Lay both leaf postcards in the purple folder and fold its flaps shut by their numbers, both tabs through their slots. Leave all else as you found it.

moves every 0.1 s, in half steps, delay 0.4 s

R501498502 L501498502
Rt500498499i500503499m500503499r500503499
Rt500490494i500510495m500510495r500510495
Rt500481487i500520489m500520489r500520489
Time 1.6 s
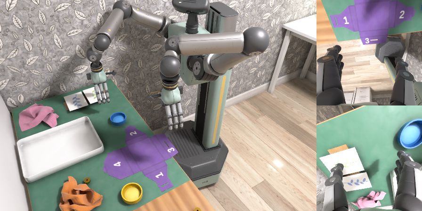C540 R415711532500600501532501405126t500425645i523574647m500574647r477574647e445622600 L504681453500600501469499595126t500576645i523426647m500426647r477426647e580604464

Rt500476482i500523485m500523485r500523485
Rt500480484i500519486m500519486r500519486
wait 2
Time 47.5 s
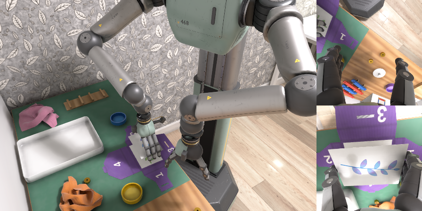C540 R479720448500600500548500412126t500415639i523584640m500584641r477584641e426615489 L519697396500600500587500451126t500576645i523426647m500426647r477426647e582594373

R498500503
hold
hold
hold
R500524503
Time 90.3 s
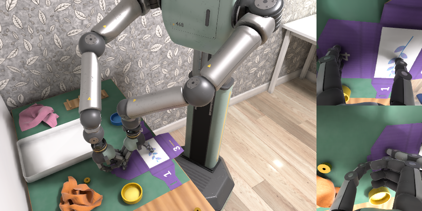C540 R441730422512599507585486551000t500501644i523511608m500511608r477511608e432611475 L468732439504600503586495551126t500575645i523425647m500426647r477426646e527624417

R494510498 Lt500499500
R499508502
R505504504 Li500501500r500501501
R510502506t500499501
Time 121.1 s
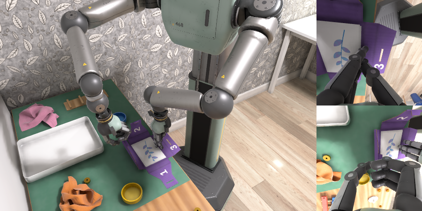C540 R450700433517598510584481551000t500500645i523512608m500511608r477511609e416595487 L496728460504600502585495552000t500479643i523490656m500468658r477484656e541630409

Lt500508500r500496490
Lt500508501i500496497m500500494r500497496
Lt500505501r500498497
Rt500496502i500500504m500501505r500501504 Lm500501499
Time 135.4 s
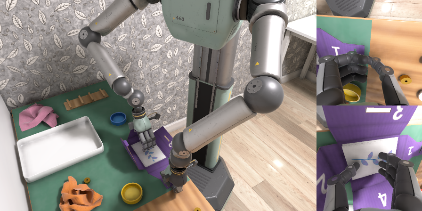C540 R478728455515595474548470418046t500467645i523531646m500531646r477530646e417625522 L508733399493599512550514414000t500498644i523489608m500489608r477489608e565606388

L499498510
hold
L501500506t500499500
Lt500498500
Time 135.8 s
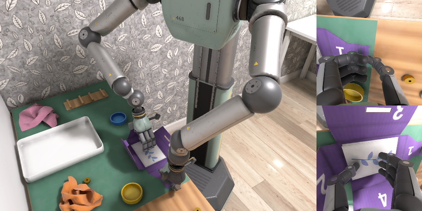C540 R478728455515595474548470418046t500467645i523531646m500531646r477530646e417625522 L506732402493599512550514414000t500501645i523489608m500489608r477489608e564606388

Lt500497500
L502496504503500503500t500496499
L504490501510500506500
Rt500496501 L503480500510500506500
Rt500496502 L500470503t500495498
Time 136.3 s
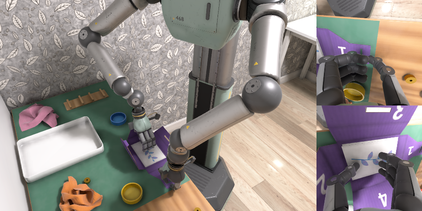C540 R478728455515595474548470418046t500467645i523531646m500531646r477530646e417625522 L506732402493599512550514414000t500504647i523489608m500489608r477489608e564606388

Rt500497502 L497460510500500500500t500496498
L493454515498500499500t500495497
L489452522498500499500
L487450528498500499500t500494497
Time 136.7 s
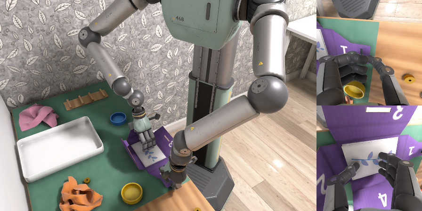C540 R478728455515595474548470418046t500467644i523531646m500531646r477530646e417625523 L506729402490598517549520415000t500503647i523489608m500489608r477489608e567605387

L483452533t500493496
L482456537
L493476518e488484498
L515508479
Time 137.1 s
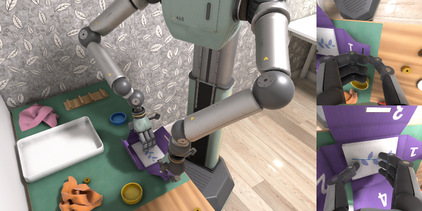C540 R478728455515595474548470417046t500467645i523531646m500531646r477530646e417625522 L505719405491598515550518415000t500502646i523489608m500489608r477489608e568600385

Rt500496501 L530536449t500501501
L531558448500500500500t500503502
L522570464
L510574482
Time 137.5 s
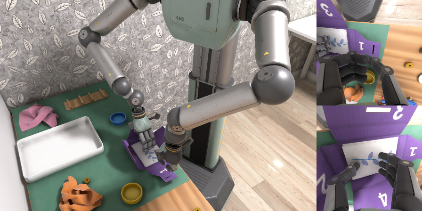C540 R478728455515595474548470418045t500468645i523531646m500531646r477530646e417625522 L503712409491598515549518415000t500497643i523489608m500489608r477489608e567595384

L495556509
Rt500496500 L479526537t500501500
L474494546
L479462537e485478496
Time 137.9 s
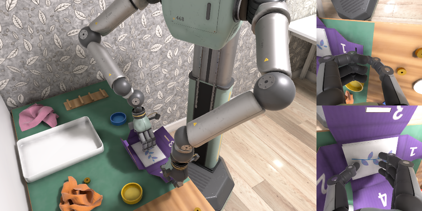C540 R478728455515595474548470417046t500467645i523531646m500531646r477530646e417625522 L508726399491598516549518415000t500499645i523489608m500489608r477489608e569601385

L489446525498500499500e493464489
Rt500496501 L489442522
L487446525498500499500
L484450531
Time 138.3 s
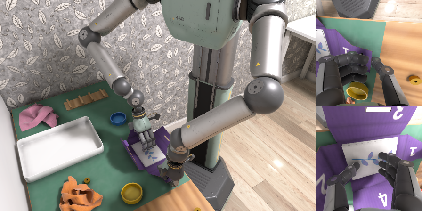C540 R478728455515595474548470418045t500467645i523531646m500531646r477530646e417625522 L504729406491598515549518415000t500500645i523489608m500489608r477489608e565606388

L481456539498500499500
L478462545498500499500
L474466546498500499500
L472472549498500499500
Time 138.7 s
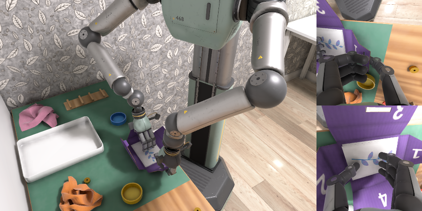C540 R478728455515595474548470418046t500467644i523531646m500531646r477530646e417625523 L501717411492599514549516415000t500500645i523489608m500489608r477489608e564600386

L473482551498500499500
Rt500497502 L472486552498500499500
L471494554498500499500e448502522
L471500554497500500500
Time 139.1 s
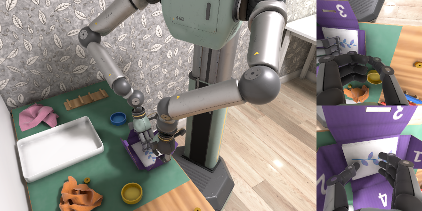C540 R478728455515595474548470418046t500467644i523531646m500531646r477530646e417625523 L496709420493599513550515415000t500500645i523489608m500489608r477489608e560597386

L477502540497500500500
L490502521
L500508503497500497500
Rt500495501 L505524494493500496500
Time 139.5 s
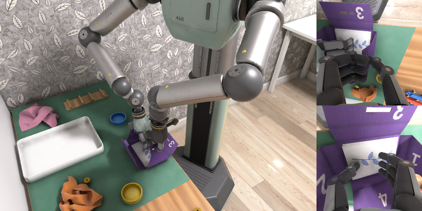C540 R478728455515595474548470418045t500468645i523531646m500531646r477530646e417625523 L489707432493599512550513414000t500500645i523489608m500489608r477489608e550597390

L508528491493500496500
L509520489
L509512486498500499500
L510510485
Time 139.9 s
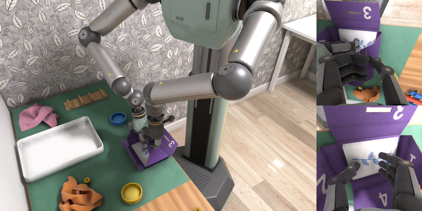C540 R478728455515595474548470418045t500468645i523531646m500531646r477530646e417625523 L487709436495599509550511414000t500500645i523489608m500489608r477489608e545598393

L510512488
L508514491
L505512494
hold
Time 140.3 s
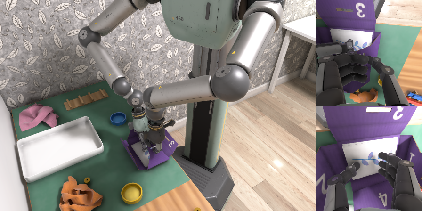C540 R478728455515595474548470418045t500468645i523531646m500531646r477530646e417625522 L488713433497600506550507414000t500500645i523489608m500489608r477489608e544601394

L509480489502500501500
Rt500495500 L520440470505500504500
L530426452507500504500
L534440447509500505500e561452465
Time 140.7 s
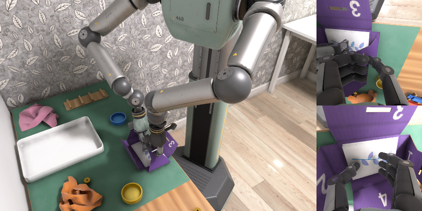C540 R478728455515595474548470418045t500468645i523531646m500531646r477530646e417625522 L490716431497600506550507414000t500500645i523489608m500489608r477489608e545602394

R502498501 L532460449509500505500
R500484503t500496501 L531474450510500506500
R500478503 L524486465509500505500
R502484501t500502500 L513494485
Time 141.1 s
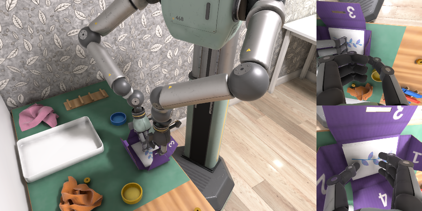C540 R478728455515595474548470418045t500468644i523531646m500531646r477530646e417625522 L494705424494599510550512414000t500500645i523489608m500489608r477489608e553595388

Rt500503500
L499500502500500500500
L499500502
Lt500504502i500499504m500499504r500499504
